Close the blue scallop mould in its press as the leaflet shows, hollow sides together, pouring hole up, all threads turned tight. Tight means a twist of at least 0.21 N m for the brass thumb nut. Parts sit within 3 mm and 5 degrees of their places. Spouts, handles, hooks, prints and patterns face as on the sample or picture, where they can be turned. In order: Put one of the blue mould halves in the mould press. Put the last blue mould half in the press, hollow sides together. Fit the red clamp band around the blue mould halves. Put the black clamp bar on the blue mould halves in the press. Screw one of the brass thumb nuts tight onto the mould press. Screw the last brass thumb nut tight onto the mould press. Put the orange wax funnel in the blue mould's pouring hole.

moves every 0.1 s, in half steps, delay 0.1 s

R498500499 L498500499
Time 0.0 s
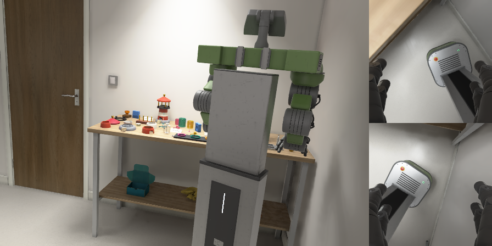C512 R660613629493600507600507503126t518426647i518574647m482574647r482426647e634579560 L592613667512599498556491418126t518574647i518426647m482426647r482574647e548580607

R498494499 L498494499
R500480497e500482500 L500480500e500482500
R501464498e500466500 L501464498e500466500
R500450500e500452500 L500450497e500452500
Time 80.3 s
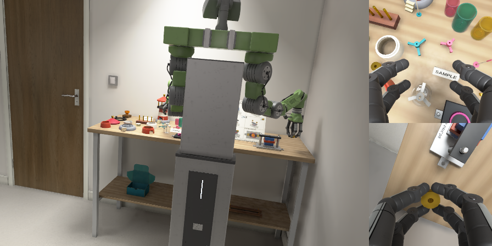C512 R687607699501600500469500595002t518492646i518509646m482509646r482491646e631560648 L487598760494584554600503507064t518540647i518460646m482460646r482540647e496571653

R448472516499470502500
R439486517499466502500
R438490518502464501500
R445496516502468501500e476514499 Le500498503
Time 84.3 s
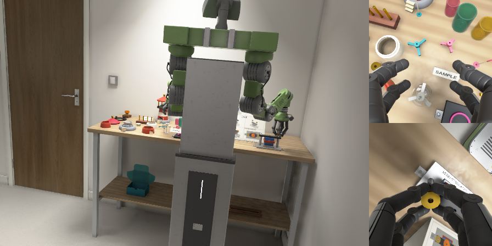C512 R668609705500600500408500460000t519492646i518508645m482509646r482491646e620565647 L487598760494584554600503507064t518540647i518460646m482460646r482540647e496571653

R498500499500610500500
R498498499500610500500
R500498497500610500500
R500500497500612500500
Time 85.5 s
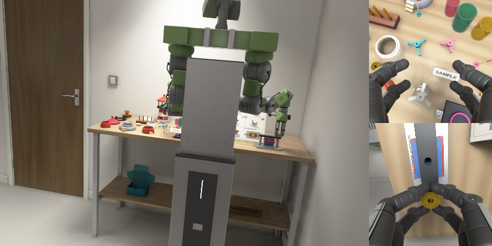C512 R668610705500600499543501590000t519492646i518508645m482509646r482491645e619553646 L487598760494584554600503507064t518540647i518460646m482460646r482540647e496571653

R500498497501610498500e500488500
R500498497500610500500
R500498497500612500500e502496501
R500498497500612500500
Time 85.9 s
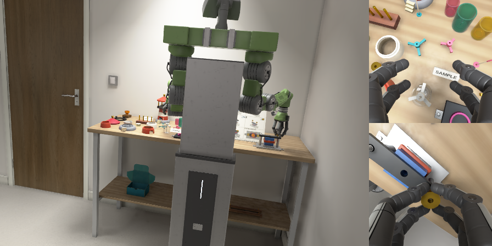C512 R668610705500600499594501534000t519492646i518508645m482509646r482491645e619550646 L487598760494584554600503507064t518540647i518460646m482460646r482540647e496571653

R500498497500610500500
R500498497500610500500
R500498497501612498500
R500498497501612498500
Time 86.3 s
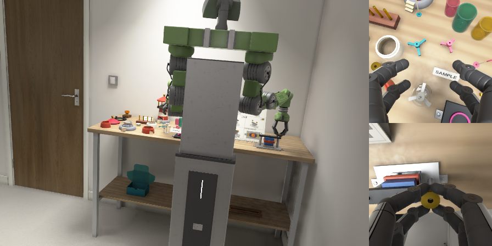C512 R668610705499600500594500467000t519492646i518508645m482509646r482491645e619548646 L487598760494584554600503507064t518540647i518460646m482460646r482540647e496571654

R500498497500610500500
R500498497500610500500
R500498497500604500500t499504499i500496499m500494498r500505499
R500498497500570500500t500501499i500499499m500498499r500502499
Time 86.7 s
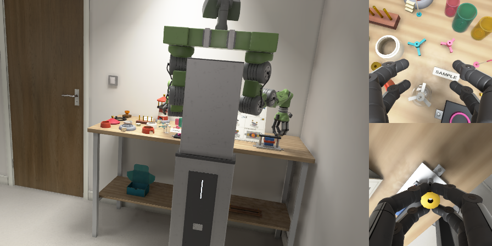C512 R668610705500600500544500410000t519492646i518508645m482509646r482491646e619544646 L487598760494584554600503507064t518540647i518460646m482460646r482540647e496571654

R500498497500534500500t500499500i500501500m500501500r500500499
Ri500501500m500501500r500499500
Rt500499500i500502500m500502500r500498500
Rt500498500i500503500m500503500r500498500
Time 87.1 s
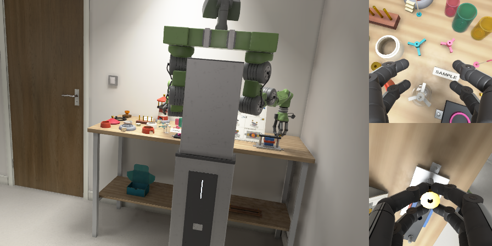C512 R668610705500600500521500402003t519490646i518509645m482511646r482489646e619542646 L487598760494584554600503507064t518540647i518460646m482460646r482540647e496571654

Rt500493500i500507500m500506500r500494500
Rt500491500i500510501m500509500r500491500
Ri500508501m500506500r500490500e498508499
R498498499501496498500i500504501r500496501
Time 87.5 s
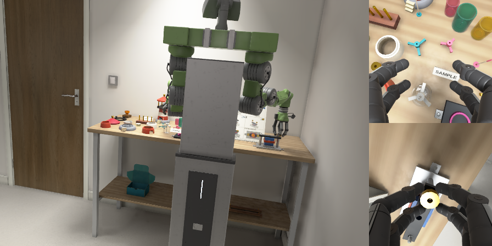C512 R668610705500600500522500402019t519482646i518517646m482518646r482483646e619542646 L487598760494584554600503507064t518540647i518460646m482460646r482540647e496571654

R498500499500460500500t500500501m500500501r500500501
R498498499500416500500
R498498499500390500500
R498500499500384500500
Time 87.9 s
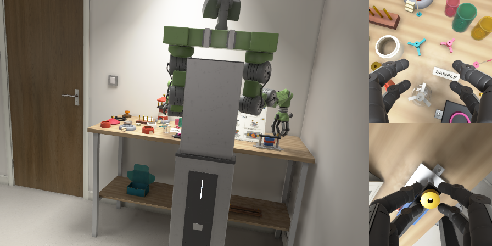C512 R668609705500600500556500417022t519481647i518519646m482519647r482481647e619544646 L487598760494584554600503507064t518540647i518460646m482460646r482540647e496571654

R498500499500384500500
R500498497500384500500
R498498496500384500500
R498500496500384500500
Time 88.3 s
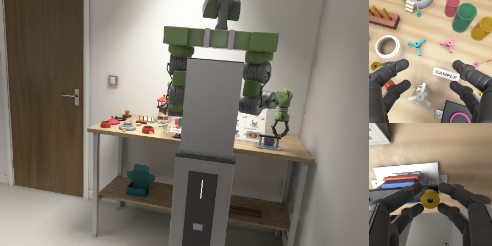C512 R668609705500600500599500485022t519481647i518519646m482519647r482481647e619547646 L487598760494584554600503507064t518540647i518460646m482460646r482540647e496571654

R498498499502384501500
R498498499500384500500
R500498500500386500500
R498500499500384500500
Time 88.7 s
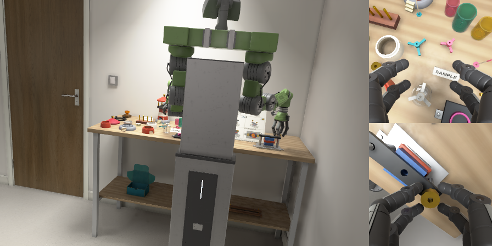C512 R668610705500600500579500561022t519481647i518519646m482519647r482481647e619550646 L487598760494584554600503507064t518540647i518460646m482460646r482540647e496571654

R498498499500384500500
R498498496500384500500
R498498499500384500500
R498500499500384500500
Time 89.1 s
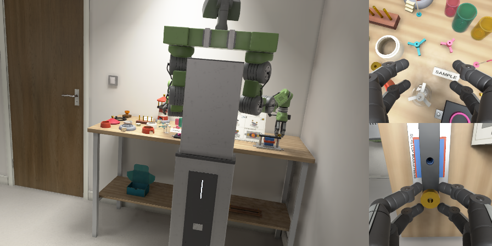C512 R668610705500600500499500600022t519481647i518519646m482519647r482481647e619554646 L487598760494584554600503507064t518540647i518460646m482460646r482540647e496571654

R498500499500384500500
R498498499500384500500
R500498497500384500500
R500498497500384500500
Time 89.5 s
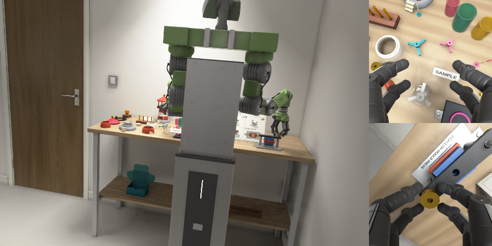C512 R668610706500600500434500575022t519481647i518519646m482519647r482481647e619557646 L487598760494584554600503507064t518540647i518460646m482460646r482540647e496571654

R500498497500384500500
R498498499500384500500
R498500499500384500500
R498500499500384500500t499503500i500498500m500497500r500502500
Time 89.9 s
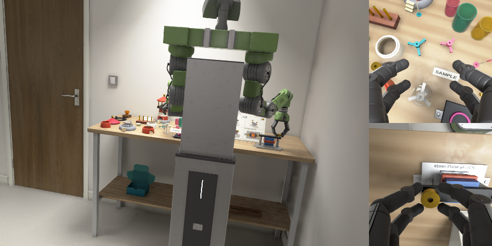C512 R668610706500600500400500503022t519481647i518519646m482519647r482481647e620560647 L487598760494584554600503507064t518540647i518460646m482460646r482540647e496571654

R498498499500384500500t499506500i500495500m500494500r500505500
R497498498501384498500t500506500r500505500
R497498498501384498500t500506500i500495500m500494500r500505500
R500498497500388500500t500502500i500495500m500495500r500505500
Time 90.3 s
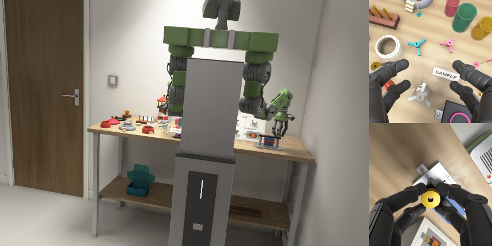C512 R668610706500600500430500429012t518487647i518515647m482514647r482485647e620564647 L487598760494584554600503507064t518540647i518460646m482460646r482540647e496571654

R498498499500424500500i500495500r500505500
R498500499500468500500t500506497i500493497m500492496r500508497
Rt500512494i500486493m500485492r500514493
R498498499t500510496i500489495m500490495r500508496
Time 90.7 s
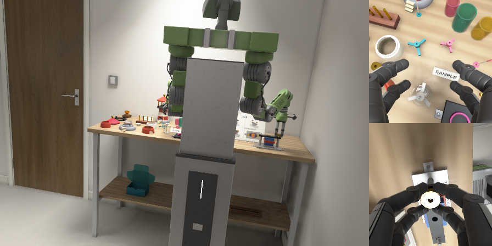C512 R668610706500600500467500406005t519490646i518511646m482509646r482491646e620566647 L487598760494584554600503507064t518540647i518460646m482460646r482540647e496571654

R498496499500506500500t499508497i500491496m500491496r500507497
R498496499500540500500i500490495m500490495r500508496
R498496499500580500500i500490496
R498496499500606500500i500491496m500490496r500507497
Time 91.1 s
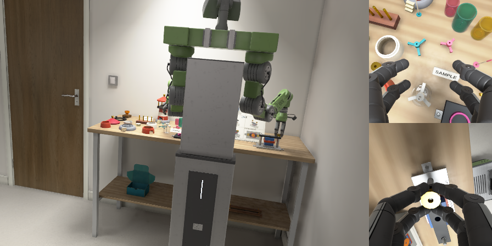C512 R668610706500600500451500413003t519491646i518510645m482508645r482493645e620566647 L487598760494584554600503507064t518540647i518460646m482460646r482540647e496571654

R498496499501612498500t500509496i500489495m500489495r500508496
R498496499501612498500t500510496i500488495m500488495r500509496
R497496498500612500500t499510495i500487494m500487494r500511495
R498496499500612500500r500510495
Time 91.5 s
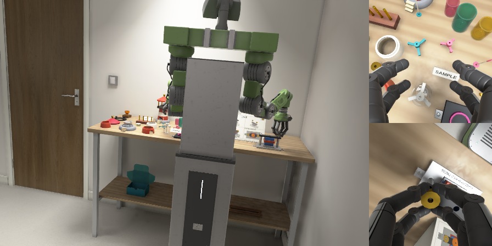C512 R668610706501600500404501473002t519492646i518510645m482507645r482493645e620562647 L487598760494584554600503507064t518540647i518460646m482460646r482540647e496571654

R498496499500612500500t499510496i500488495
R497496498500612500500m500489495r500509496
R497496498500612500500t499509496i500489495
R497496498501612498500
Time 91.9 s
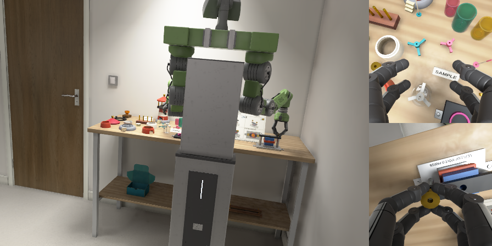C512 R668610706500600499413501549002t519492646i518509645m482507645r482493645e619558646 L487598760494584554600503507064t518540647i518460646m482460646r482540647e496571654

R497496498501612498500t499508497i500491497m500490496r500507497e500488500
R497496498502612501500t499507497i500492497m500491496
R497496498502612501500m500492497r500506498
R497496498500612500500t499507497i500493497m500493497r500505498
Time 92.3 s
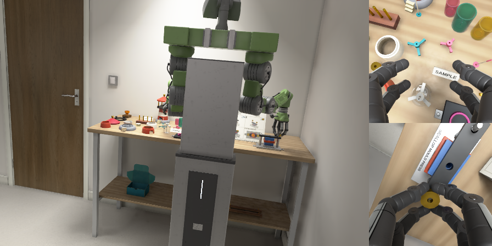C512 R668610706500600500474500597002t519491646i518510646m482507646r482493645e619555646 L487598760494584554600503507064t518540647i518460646m482460646r482540647e496571653

R497496498500612500500t499506498i500494498m500494498r500504499
R496496499500612500500t499505498i500495498m500495498r500503499e502492501
R496496499500612500500i500496498r500503499
R496496499500612500500t499504498i500497498m500497498r500501499
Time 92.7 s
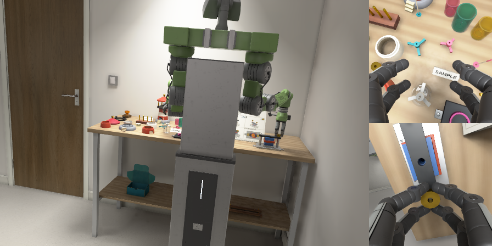C512 R668610705500600499550501587003t519491647i518510646m482508646r482492645e619551646 L487598760494584554600503507064t518540647i518460646m482460646r482540647e496571654

R496496499501612498500t499503499i500498499m500498499
R497498500501612498500i500498500r500499500
R497496500500612500500t500505498i500496498m500495498r500502499
R497496500500612500500i500495498
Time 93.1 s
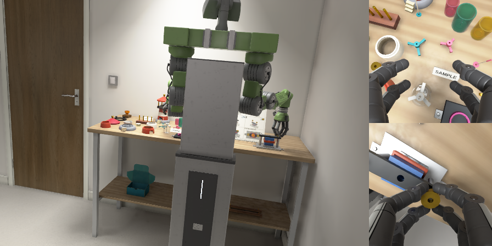C512 R668610705500600500599501516004t519491647i518511646m482509646r482492645e619547646 L487598760494584554600503507064t518540647i518460646m482460646r482540647e496571654

R497498500500612500500
R498496499501612498500t499504498
R498496499501612498500
R498496499500612500500
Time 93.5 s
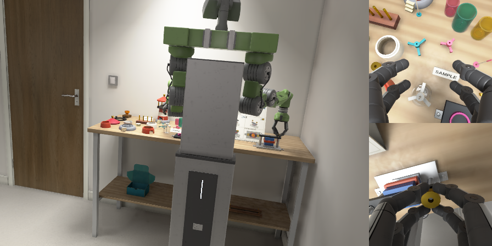C512 R668610705500600500586500450004t519491647i518511646m482509646r482492645e619544646 L487598760494584554600503507064t518540647i518460646m482460646r482540647e496571654

R498496499500608500500t500504499i500496499
R498496499500576500500t500501500i500498500m500498500r500501500
R498496499501538498500t500499500i500501500m500501500r500499500
Rt500499500m500501500r500498500
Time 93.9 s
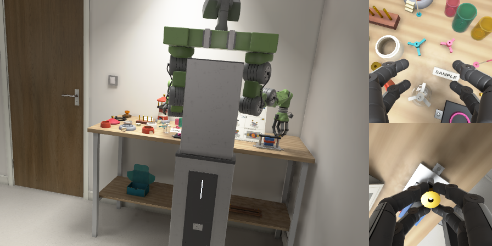C512 R668610705500600500540500408005t519491647i518512647m482509647r482492645e619543646 L487598760494584554600503507064t518540647i518460646m482460646r482540647e496571654

R498498499500502500500t500498500i500502500m500502500
Rt500498500i500503500m500502500r500497500
Rt500494499i500506499m500506499r500494500
Rt499492500i500509500m500509500r500489501
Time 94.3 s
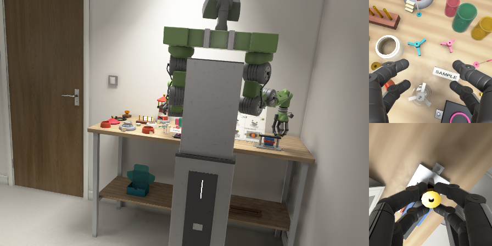C512 R668610706500600500538500408012t519487647i518515646m482513647r482489645e619543646 L487598760494584554600503507064t518540647i518460646m482460646r482540647e496571654

Rt499494500i500508500m500508500
R500498497500498500500i500503500m500504500r500496501e502508501 Le500498503
R500498497500464500500i500498500e502522501 Le500496503
R500498497500422500500m500499500
